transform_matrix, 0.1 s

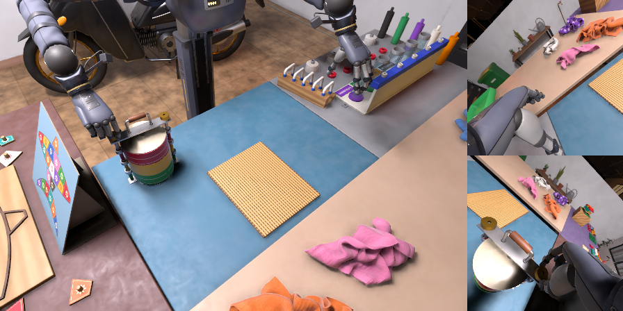R 389 -534 227, -1 0 -100, 99 15 -1, 11, tips 7 28 125, 22 63 125, 7 45 69, -10 42 62, -22 41 55. L 630 126 293, 0 0 -100, -100 0 0, 96, tips 15 12 123, 21 -106 124, 4 -106 125, -13 -107 122, -28 -104 102. Base. Camera 1056 -576 818, -53 37 -76, 56 83 1
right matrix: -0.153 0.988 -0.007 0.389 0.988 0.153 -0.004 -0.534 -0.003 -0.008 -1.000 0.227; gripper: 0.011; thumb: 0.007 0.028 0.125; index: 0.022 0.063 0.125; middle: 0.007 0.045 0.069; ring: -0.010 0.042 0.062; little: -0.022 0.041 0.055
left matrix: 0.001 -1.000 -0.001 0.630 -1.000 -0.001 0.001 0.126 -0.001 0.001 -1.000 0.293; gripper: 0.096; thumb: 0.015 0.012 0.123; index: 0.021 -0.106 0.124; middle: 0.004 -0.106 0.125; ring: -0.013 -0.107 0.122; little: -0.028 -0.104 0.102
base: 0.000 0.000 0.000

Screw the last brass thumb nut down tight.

right matrix: -0.152 0.988 -0.008 0.388 0.988 0.152 -0.004 -0.534 -0.003 -0.008 -1.000 0.227; gripper: 0.000; thumb: 0.019 0.043 0.120; index: 0.018 0.050 0.120; middle: 0.007 0.045 0.068; little: -0.021 0.041 0.055
left matrix: 0.001 -1.000 0.000 0.630 -1.000 -0.001 0.001 0.126 -0.001 0.000 -1.000 0.293
